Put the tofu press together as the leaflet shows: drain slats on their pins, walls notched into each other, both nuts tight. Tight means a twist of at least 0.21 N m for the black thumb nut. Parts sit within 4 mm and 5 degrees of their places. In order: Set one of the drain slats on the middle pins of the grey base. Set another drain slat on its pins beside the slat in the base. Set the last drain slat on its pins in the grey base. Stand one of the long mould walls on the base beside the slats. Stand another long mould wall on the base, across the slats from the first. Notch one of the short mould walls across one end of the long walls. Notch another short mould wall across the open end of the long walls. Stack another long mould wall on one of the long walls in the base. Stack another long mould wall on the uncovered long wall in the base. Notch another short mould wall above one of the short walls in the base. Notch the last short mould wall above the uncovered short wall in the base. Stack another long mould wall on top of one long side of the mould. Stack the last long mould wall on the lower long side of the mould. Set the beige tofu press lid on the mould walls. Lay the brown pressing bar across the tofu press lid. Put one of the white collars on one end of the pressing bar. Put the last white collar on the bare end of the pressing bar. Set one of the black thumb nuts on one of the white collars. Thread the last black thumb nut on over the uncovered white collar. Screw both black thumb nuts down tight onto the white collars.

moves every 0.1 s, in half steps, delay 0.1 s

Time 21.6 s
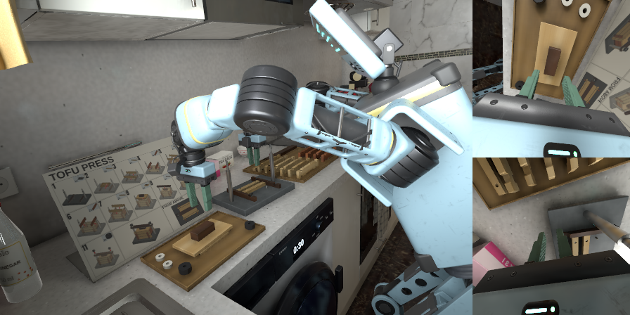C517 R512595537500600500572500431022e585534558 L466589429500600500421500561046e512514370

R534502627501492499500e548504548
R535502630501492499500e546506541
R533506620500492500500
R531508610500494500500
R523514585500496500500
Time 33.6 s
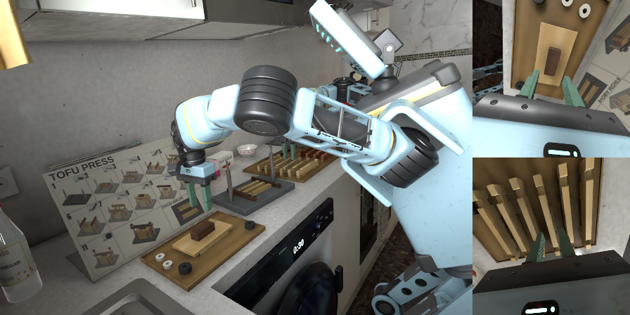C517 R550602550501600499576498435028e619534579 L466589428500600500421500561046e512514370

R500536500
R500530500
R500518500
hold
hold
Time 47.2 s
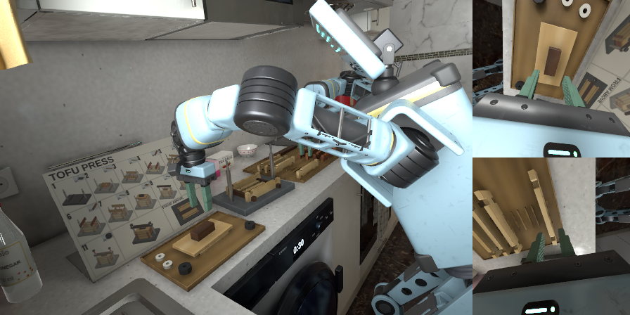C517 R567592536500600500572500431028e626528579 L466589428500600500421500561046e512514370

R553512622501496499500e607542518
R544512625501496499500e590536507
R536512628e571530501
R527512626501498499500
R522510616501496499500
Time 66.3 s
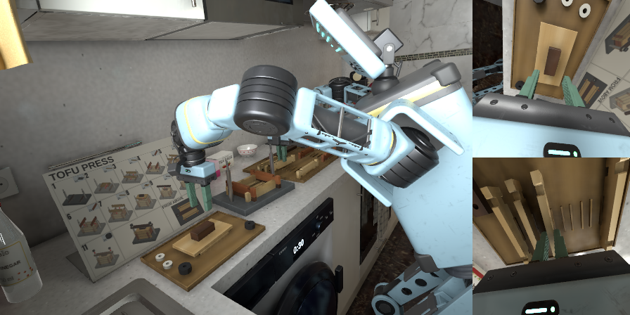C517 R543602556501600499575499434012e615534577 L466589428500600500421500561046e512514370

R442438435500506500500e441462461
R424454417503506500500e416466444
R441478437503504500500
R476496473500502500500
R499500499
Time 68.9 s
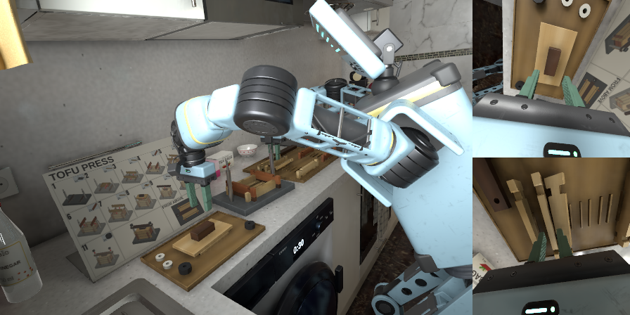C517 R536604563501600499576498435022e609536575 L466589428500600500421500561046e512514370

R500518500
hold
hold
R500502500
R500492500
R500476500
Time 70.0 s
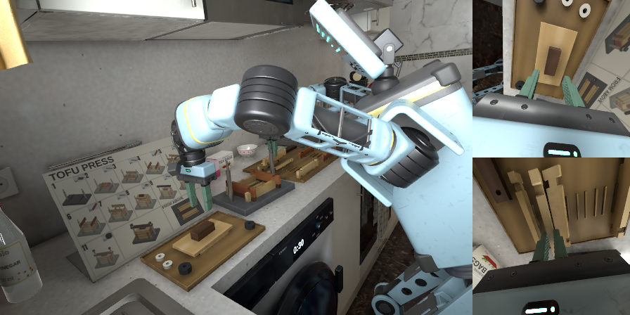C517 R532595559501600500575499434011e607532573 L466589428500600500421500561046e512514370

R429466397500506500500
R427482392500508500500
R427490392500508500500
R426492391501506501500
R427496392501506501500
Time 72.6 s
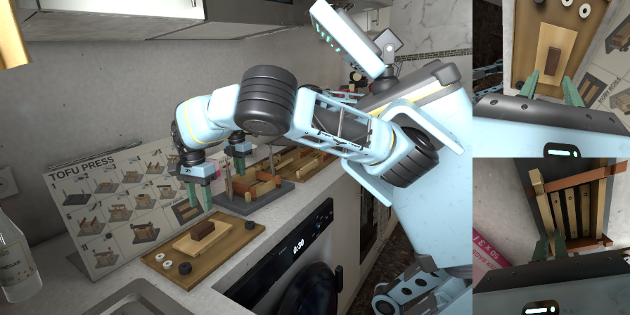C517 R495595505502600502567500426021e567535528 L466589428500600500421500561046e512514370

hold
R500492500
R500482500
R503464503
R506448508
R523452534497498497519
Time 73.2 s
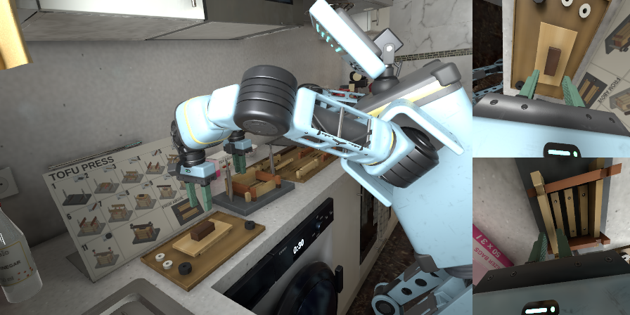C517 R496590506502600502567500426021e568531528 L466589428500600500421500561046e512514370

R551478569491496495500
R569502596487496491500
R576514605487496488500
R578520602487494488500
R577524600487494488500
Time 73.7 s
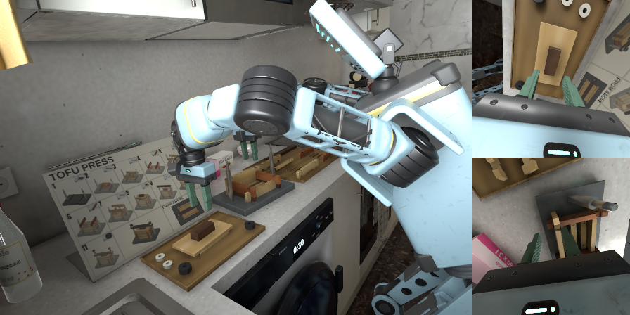C517 R509587524508600495569491428040e578530547 L466589429500600500421500561046e512514370

R577524600486494485500e558518567
R575524602486494485500e559514557
R577524600487494488500
R578526602488494487500
R572524596489496488500
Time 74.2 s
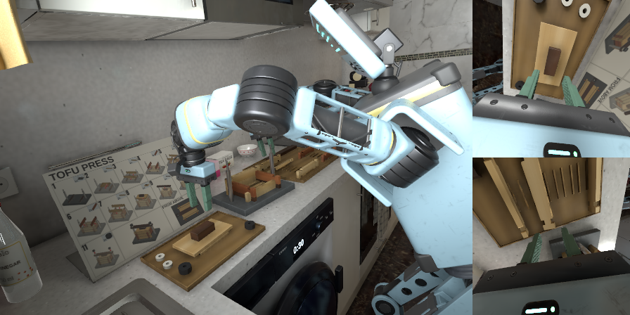C517 R530593551519597482571474435040e595535567 L466589428500600500421500561046e512514370

R565520587491496489500
R552516571494498492500
R534512546
R517506526
hold
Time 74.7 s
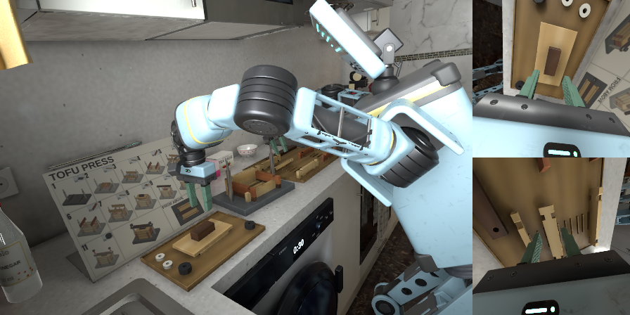C517 R546598571528593476570463439040e606540574 L466589428500600500421500561046e512514370

hold
R500500500
hold
R501506499
R504516496
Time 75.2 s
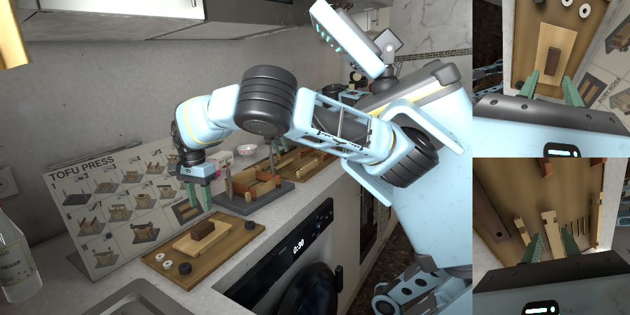C517 R546598573528593476570463439040e607540575 L466589428500600500421500561046e512514370

R508526494
R512534492
R514536491e510508506
R509530492e507504504
R508524494
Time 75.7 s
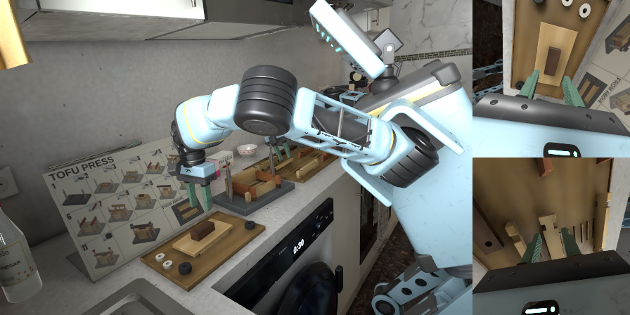C517 R549606571528593476570463439040e609543576 L466589428500600500421500561046e512514370

R507522495
R505516497
hold
hold
R500502500499498499460
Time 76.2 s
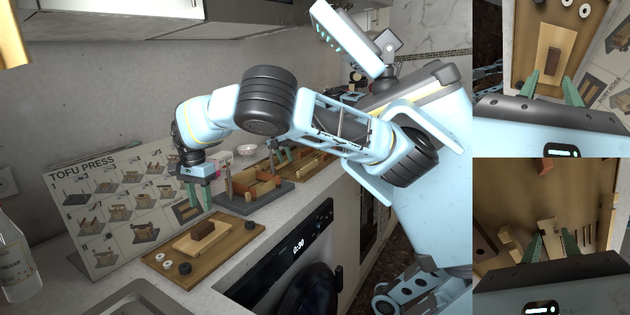C517 R550610570527593476570464439040e610544577 L466589428500600500421500561046e512514370

hold
hold
hold
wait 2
R500488500 L512502492501500499484
R497472500 L529504480505500497500
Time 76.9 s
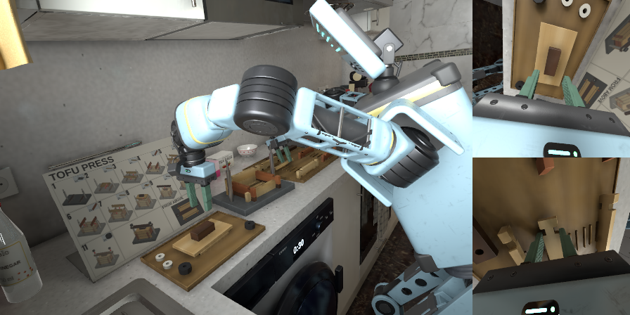C517 R550610570528593476570463440031e610544577 L466589428500600500421500561046e512514370

R499454499501498501500 L554506460511500494500
R501440496504494504500 L578508446515500492500
R505418488506488508500 L597508433518500489500
R510400482509482511500 L605510430519500488500
R509400481509480514500e531446498 L598510435518500489500
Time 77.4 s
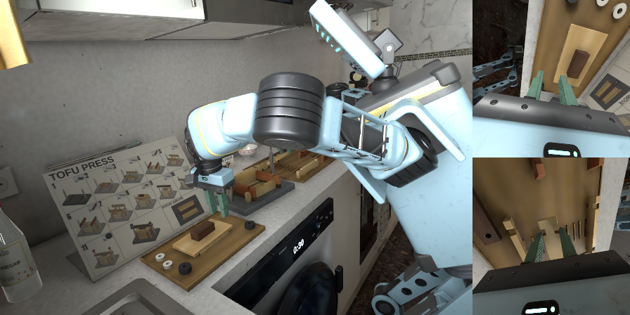C517 R551594568526595481576468443031e614535577 L486591416507599512421498561030e523522341

R506410478508480512500 L586510443516500491500
R501420477506478514500 L579508450516502491500
R494428473504472517500 L574508462519506490500
R488436468503468521500 L571508472522510493500e552674463
R482444463500466524500 L565508481528516493500
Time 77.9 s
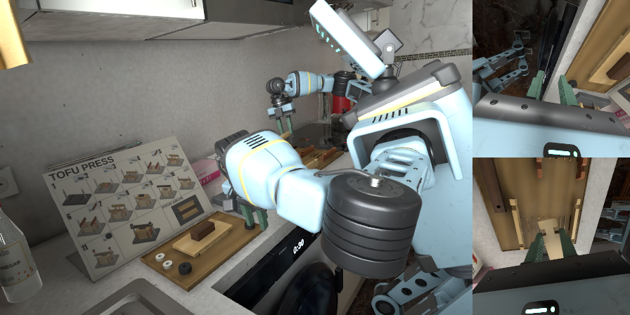C517 R551573563516598491589482458031e618527576 L506593404514595528422494562030e536552322

R475454456499458528500 L555506501537526495500
R467462447498450533500 L543500527545536500500
R461472444495448536500e507496501 L527494548548542503500
R460482446494450534500 L519486563546542506500
R460484446494450534500 L516474578542542510500e466496518
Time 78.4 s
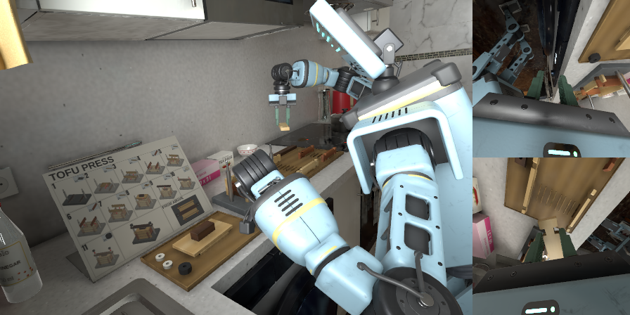C517 R544561550491599492600509497031e620524576 L519593407526579555440469574030e546582322

R464486447493454532500 L515464586536540513500e449472519
R472486459493464526500 L508462572525528514500
R480490469494472519500 L505466555513516512500e456460517
R484494473497478516500 L504470547509512511500e458488527
R484492473497478516500 L501470547509510511500e456520544
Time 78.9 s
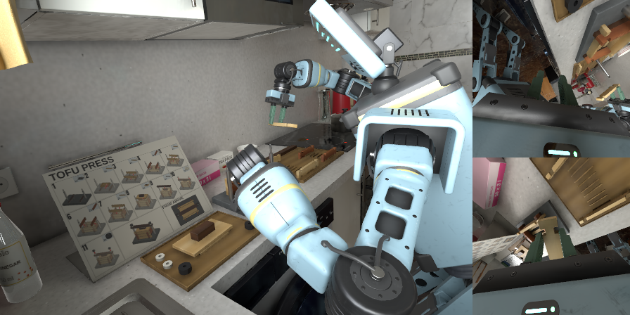C517 R535557537471593478587535534031e619527577 L523584428537567565470443576030e532574328

R481494470497476516500 L503468551508512512500e447538563
R478492459494472519500 L504462562506514514500
R473494449493468520500 L506456569508516515500
R469494438490464523500e474516496 L506450578510518519500
R464500417486460525500e466524494 L507440592511520523500
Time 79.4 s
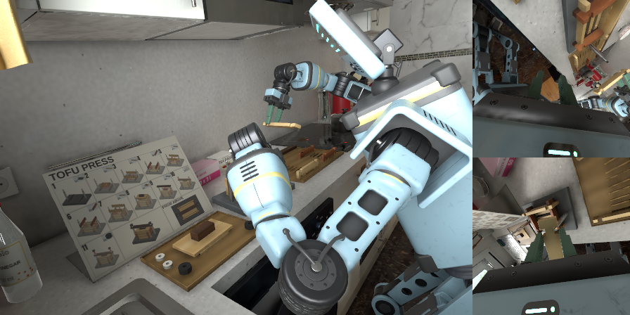C517 R529556526463586465568551553031e615531576 L524573444537567564488434575030e516582350

R460504400483458525500e452528487 L508432606513524525500
R460510398483460519500 L509430613513526525500
R469508411484470515500 L509430607513526525500
R479506436488480508500 L510434597513524525500
R489502464493488505500 L509446583511518521500
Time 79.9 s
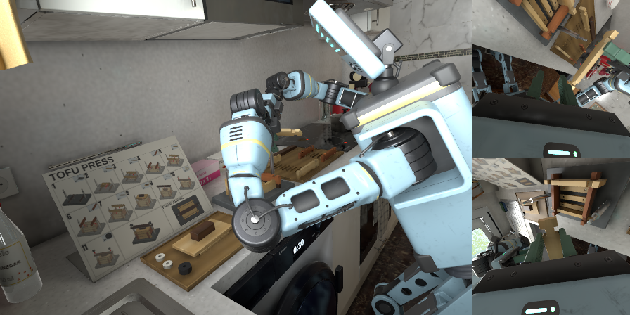C517 R520557503464574443539568562031e603537572 L527557470537568563518428567030e503575381

R495500485 L505462558508512515500
L502478531506508508500
R501502499500500500500 L501490511
hold
L497502500500498500500
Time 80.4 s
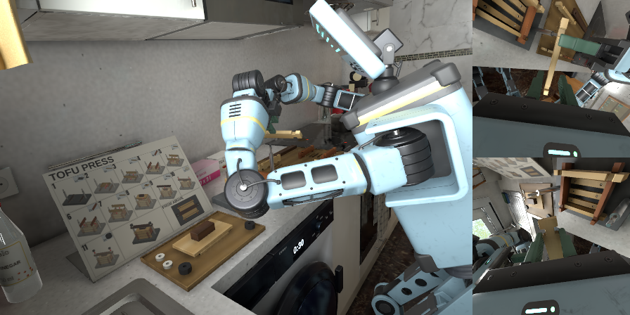C517 R518557498466571439534570562031e600539571 L529548483536569563534427560030e501567397

hold
hold
L503506505
L508512512
L512518519501502501500
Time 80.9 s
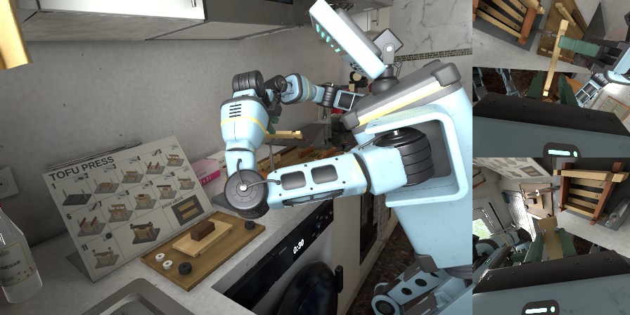C517 R519558498466571439534570562031e600539571 L528549484535569563533427560030e501568397

L513520522
L513522522
L511520518
L509518516
L506514514
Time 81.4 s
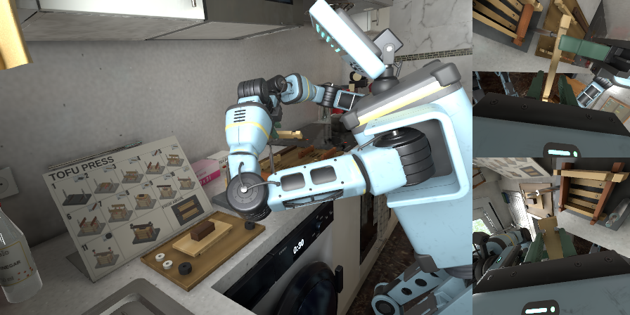C517 R519558499466571439534570562031e600539571 L532554489535569564534427559030e501571400

L503508508
hold
hold
L501500499500500500470
hold
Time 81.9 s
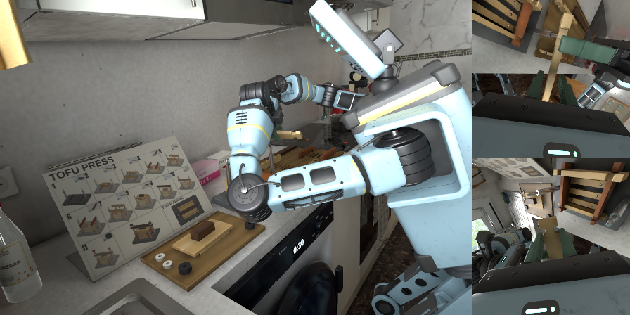C517 R519558499466571439534570562031e600539571 L533556491535569564534427559030e502572401

hold
hold
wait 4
R500500500500500500513
hold
hold
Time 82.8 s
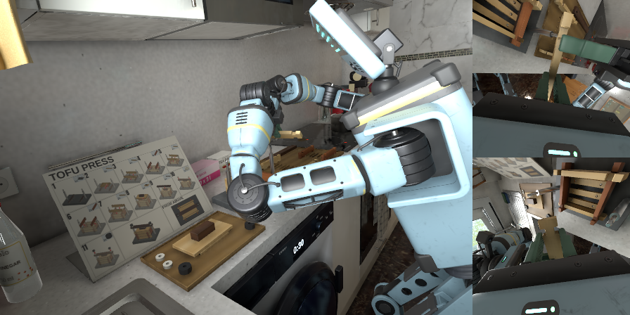C517 R519558499466571439534570562035e600539571 L533556491535569564534427559011e502572401

hold
R502494504
R506486514
R517480532501506499500
R529480555504516493500e542480522
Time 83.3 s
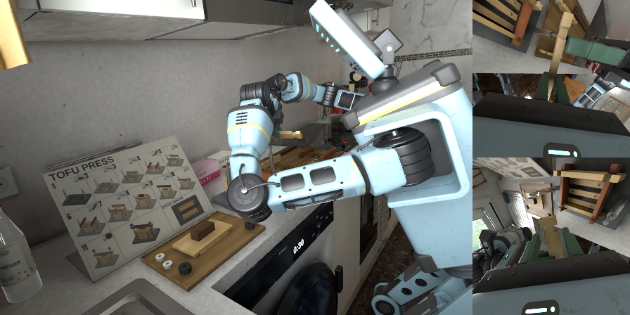C517 R519556501465571439535570562044e601539571 L533556491535569564534427559011e502572401

R541490577510530485500e564468525 L497502500497496500500
R549508592516544479500 L494506500492488501500
R553522600518552476500 L491510498483478501500
R554524604520556475500 L486512495475466504500
R557530604518556473500e563482513 L480518493466458505500
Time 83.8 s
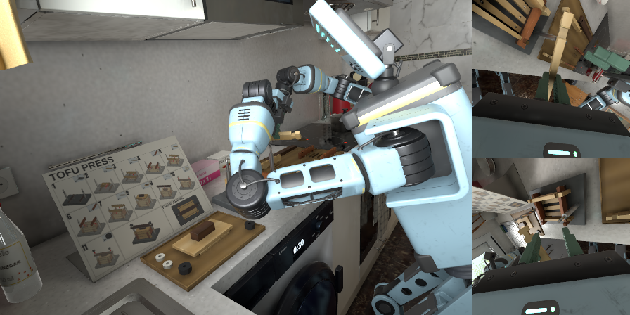C517 R533557526460585466570553548044e621531579 L531558490525576560525436572011e501567402

R559534606515556474500e562488512 L478518491465454503500
R560540604513556474484e557498511 L478518491465452503500e498442517
R561546603508558473500e552508511 L478520491465452503500e498422506
R561552603504556474500e549516511 L478524491465452503500e499418504
R560560598501554477500e547522510 L478532494466450499500e503430508
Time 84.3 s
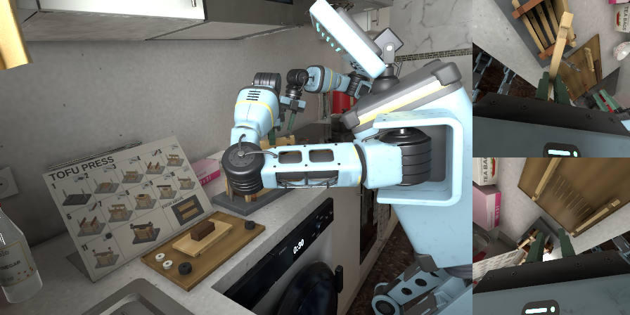C517 R548567551470595492594531512028e634531581 L525563488502592539493461592011e500554404

R559564596499554477500 L479542500467450495500e507452519
R558564591497554479500 L478550504470450492500e508464524
R556568590497552479500 L478560507473450492500e509484532
R558568589497552479500 L478564510475450492500e508502534
R555562583496550480500 L484558512481458491500e507500528
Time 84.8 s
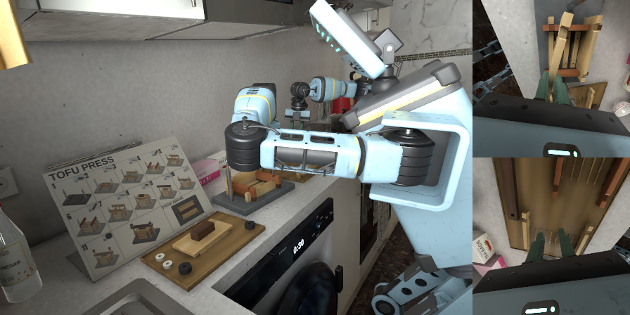C517 R564585576488599500592511463028e646538583 L519577489496599510449490585011e502542410

R550556576496544483500 L488542511487470494500e507494522
R539544559498536487500 L493522505493482496500e503496508
R525530538499524492500 L499510501
R514516520500512494500
hold
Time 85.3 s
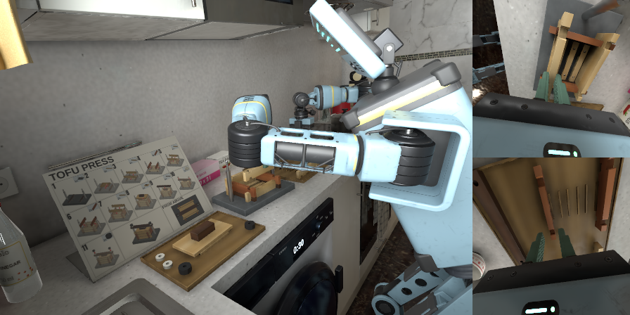C517 R575597592501600499576499435028e650543584 L517585491500600500432500574011e503542415

hold
hold
L499512499501500499500
L499522499
L499530499503502497500
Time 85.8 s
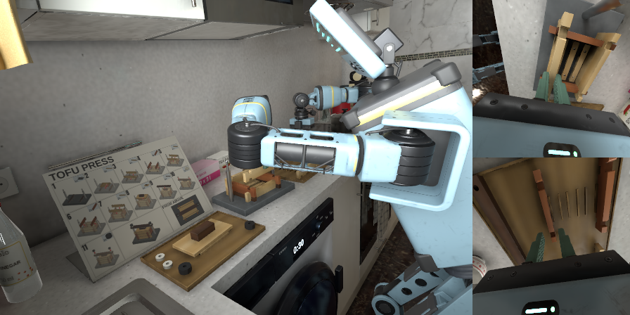C517 R575597593501600499575499434028e650543584 L517587491501600501432500574011e503543414

L499532499
L499526499501502499500
L501520499
L500518500
L500520500
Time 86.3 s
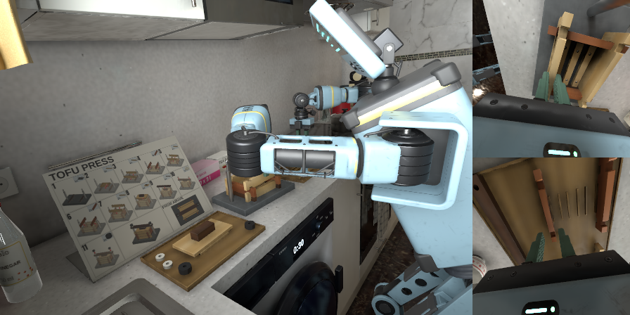C517 R575597593501600499576499434028e650543584 L517594490502600502434500575011e502547413

L500520500
L500518500
L500512500
hold
hold
R499514501500500500496
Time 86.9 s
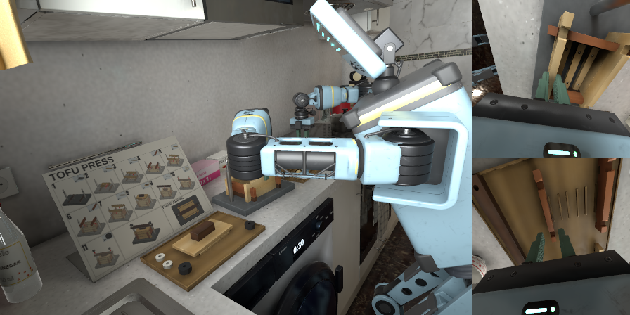C517 R575597593501600499576499434028e650543584 L517596490501600502434499575011e502549413

R497528500
R499540501
R499544501
R500540500
R500532500500500500476
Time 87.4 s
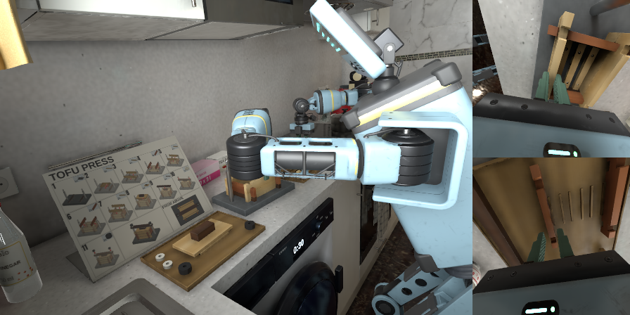C517 R575604593501600499576499434024e650545584 L517596490502600502434499575011e502549413

R499518501
R499508501
hold
L500510500499500499510
hold
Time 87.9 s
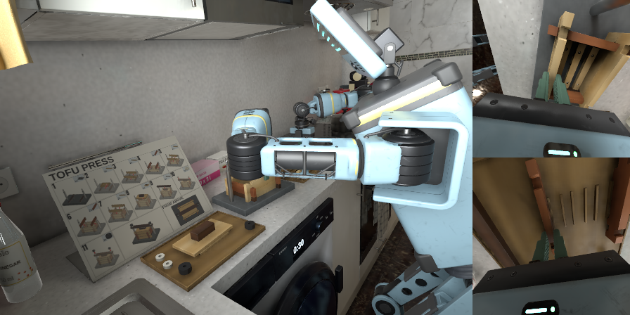C517 R575608593501600500576499434011e650546584 L517596490501600503434499575011e502549413

L499508501
hold
R500504500 L499498501
R500494500 L499490501
R500480500 L500478500
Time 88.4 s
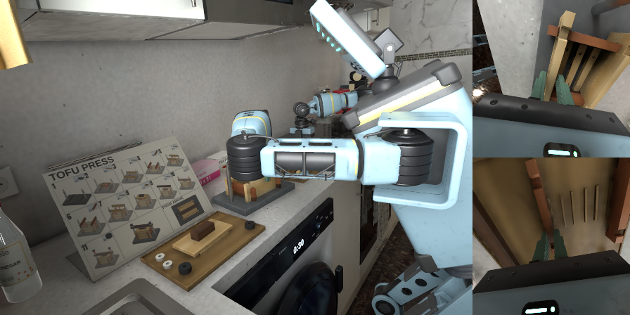C517 R575608593501600499575499434011e650546584 L517597490502600502434500575021e502550413

R499458499 L497462495
R497442495500498500500 L489454485500498500525
R486422477500488500500 L465470455500496500500e492478455
R472410454500476500500 L440490426500494500500
R457420425500466500500e459462495 L425500407500492500500
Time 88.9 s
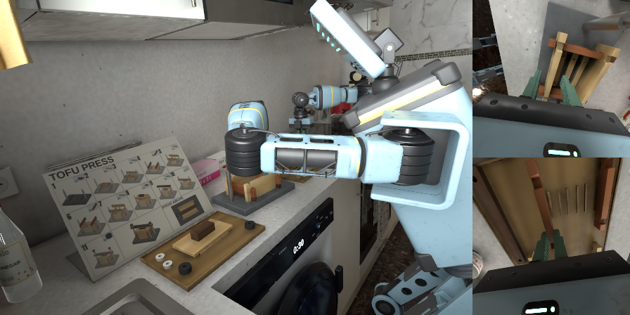C517 R572591588500600499581500441011e648541584 L510589482501600502432500573046e501545403

R448440405500462497500e444462493 L422502404499492499500
R443452399499460499500e431464490 L424500405497492500500
R442460397500460500500e427466486 L425500407499490501500
R443464396500458500500e424464480 L424502405499490501500
R443464396499458501500 L424500405499490501500
